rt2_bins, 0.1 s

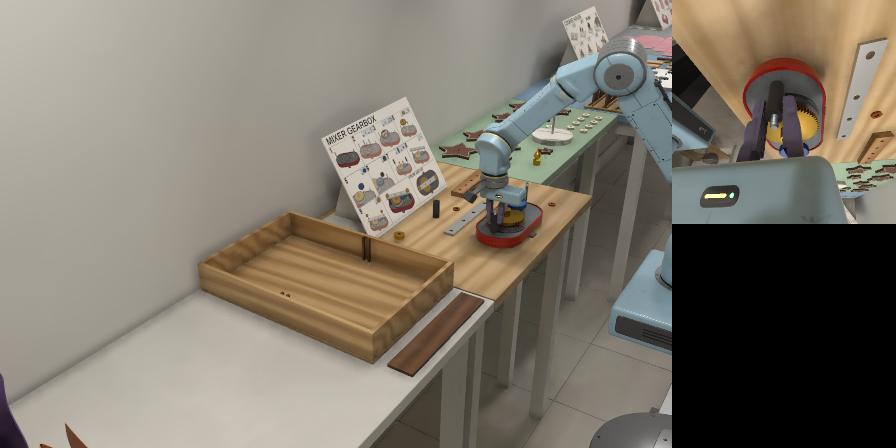R 517 139 931, 0 0 -100, 100 1 0, 17. Base. Camera -121 1568 1702, 56 -70 -46, -79 -61 -4

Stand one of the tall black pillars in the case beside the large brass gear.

0 128 128 126 128 128 128 224 128 128 128
